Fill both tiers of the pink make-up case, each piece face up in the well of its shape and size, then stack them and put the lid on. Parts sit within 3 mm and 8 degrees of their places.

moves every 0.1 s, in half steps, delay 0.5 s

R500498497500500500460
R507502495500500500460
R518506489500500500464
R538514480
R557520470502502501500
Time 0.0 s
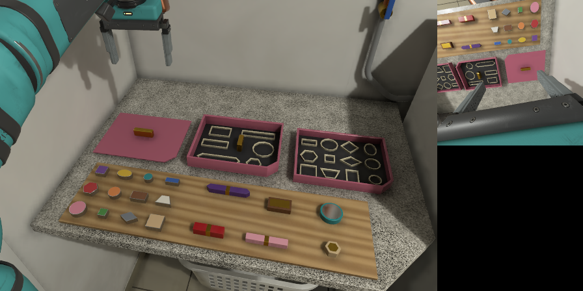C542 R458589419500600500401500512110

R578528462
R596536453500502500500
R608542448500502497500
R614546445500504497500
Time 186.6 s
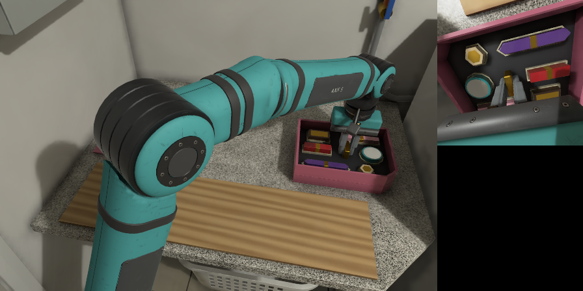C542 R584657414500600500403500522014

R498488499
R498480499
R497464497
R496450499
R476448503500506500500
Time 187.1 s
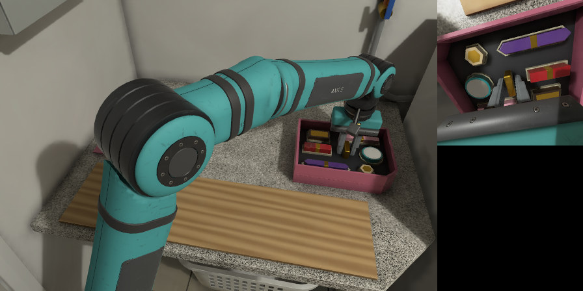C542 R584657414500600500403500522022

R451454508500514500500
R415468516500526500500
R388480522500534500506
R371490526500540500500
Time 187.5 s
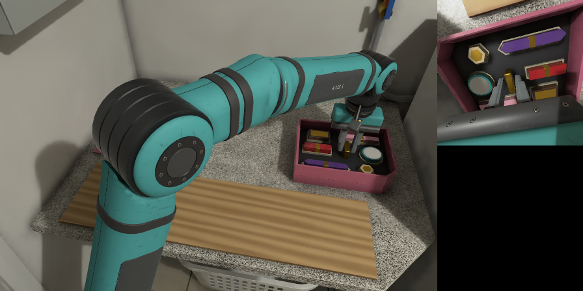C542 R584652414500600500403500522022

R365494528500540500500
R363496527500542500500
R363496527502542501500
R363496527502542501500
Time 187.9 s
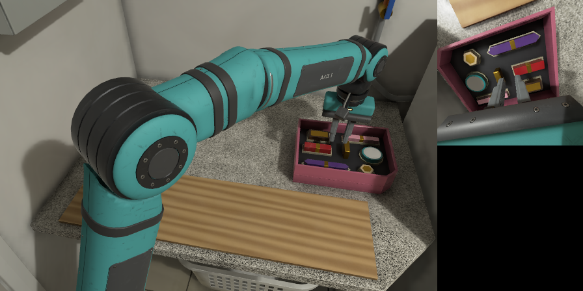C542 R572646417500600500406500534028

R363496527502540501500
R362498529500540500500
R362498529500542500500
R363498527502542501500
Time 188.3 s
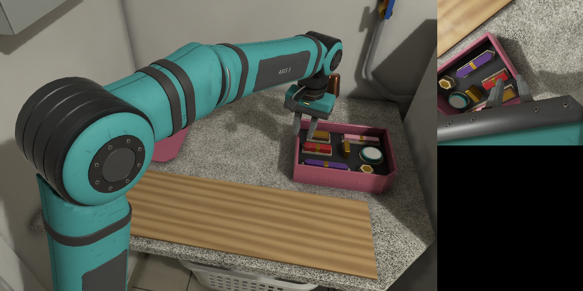C542 R549646422501600500417501556028

R365496528502542501500
R365496528500542503500
R363496530500542503500
R363498527500540503500
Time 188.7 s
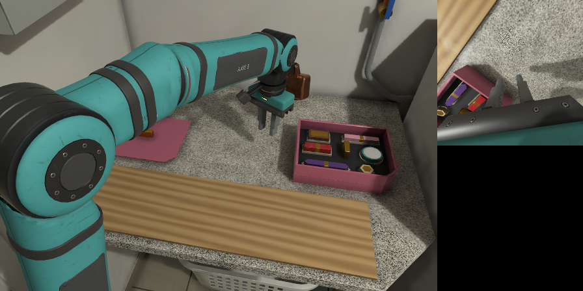C542 R526646427501600500433501575028

R363498527500540500500
R363496527500540500500
R363496527500542500500
R365498528502542501500
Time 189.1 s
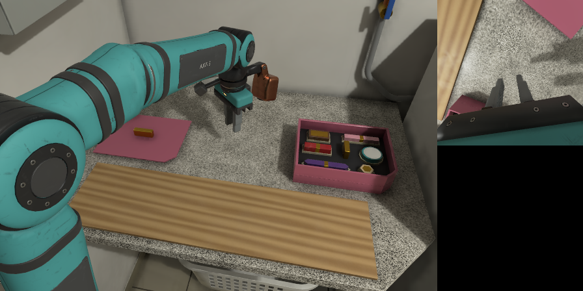C542 R503646432500600500454500589028

R365498528500542503500
R365500528500542503500
R366504527500542503500
R380518526502538501500
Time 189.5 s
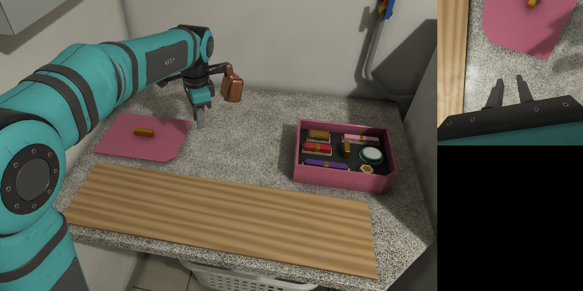C542 R480646437501600500477500597028

R401530520502536501500
R433538513499528502500
R462538507499520502500
R485526503499512502500
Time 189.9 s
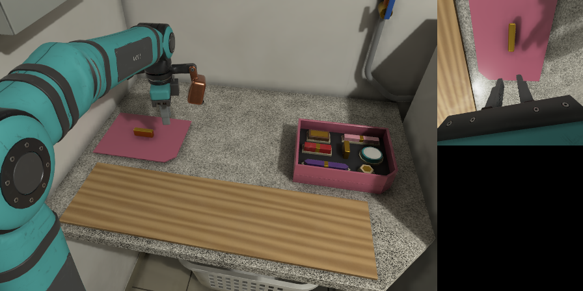C542 R457646442500600500502500600028

hold
R500502500502502501500
hold
hold
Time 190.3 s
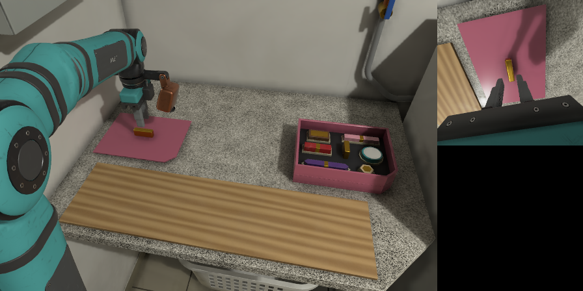C542 R443652445500600500520500598028

hold
R500498497
hold
R501498496
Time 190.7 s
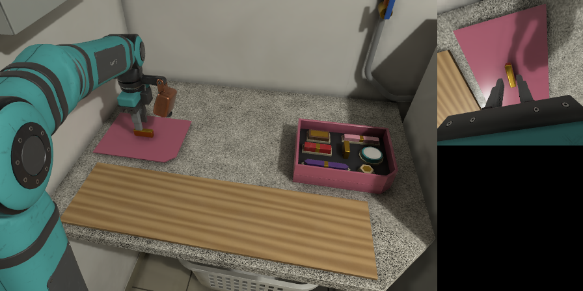C542 R443654445500600500522500597028

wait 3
R500514500
R500528500
R500536500
R501530498
R501526498
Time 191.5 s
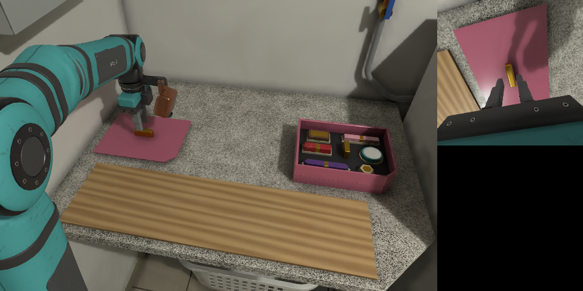C542 R443654445500600500522500597028

R500522497
R500518497
R498510499
hold
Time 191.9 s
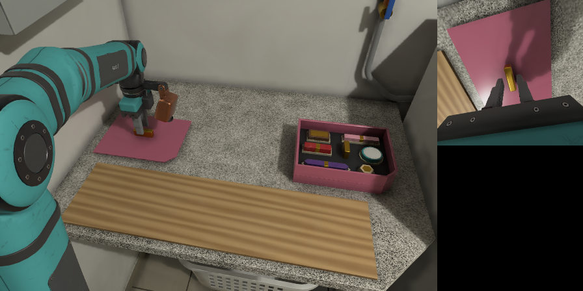C542 R443659445500600500522500597028

hold
R501498498500500500480
hold
hold
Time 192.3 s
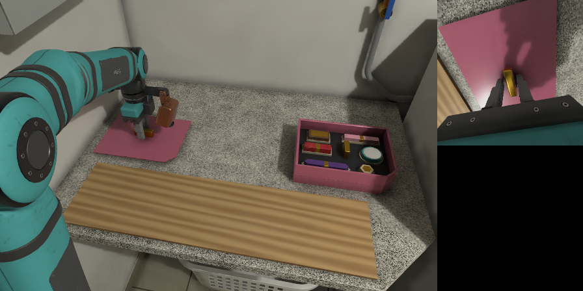C542 R443663445500600500522500597028

hold
R501496498
R501482498
R500466497
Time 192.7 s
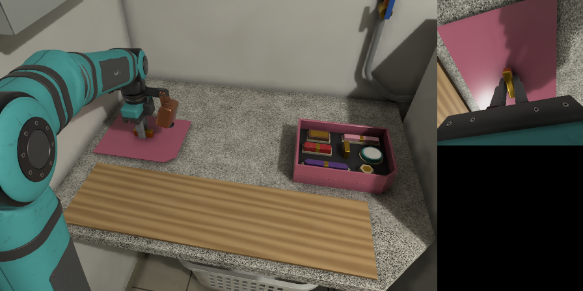C542 R443663445500600500522500597016

R500446497
R498436499
R498426499
R504422498
R522428493
R546440487
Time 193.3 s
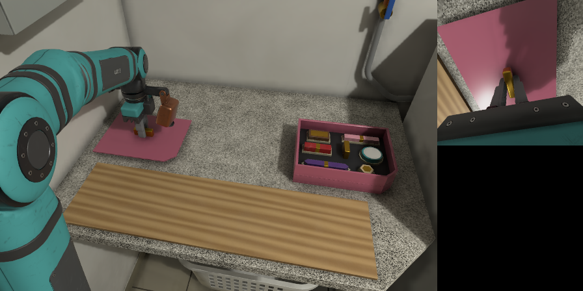C542 R443660445500600500522500597016

R581458480
R606472475
R625486471
R630492469
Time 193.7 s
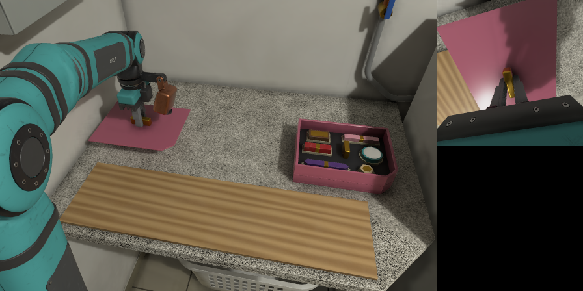C542 R443649445500600500522500597016

R632496469
R631496468
R631498468
R631498468
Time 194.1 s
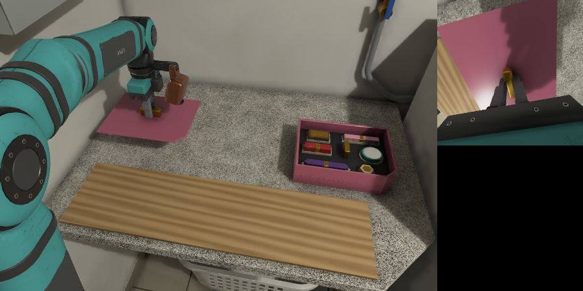C542 R457642442499600500522500597016

R632498469
R632496469
R632498469
R631498468
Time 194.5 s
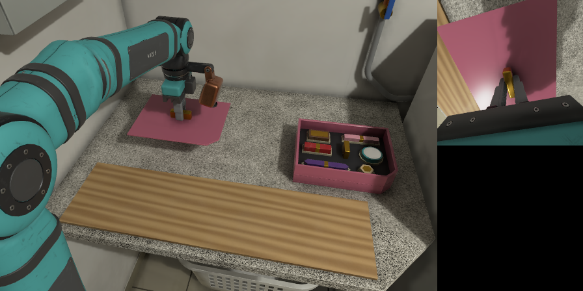C542 R479642437499600500522500597016

R631496468
R631496468
R631498471
R631498471
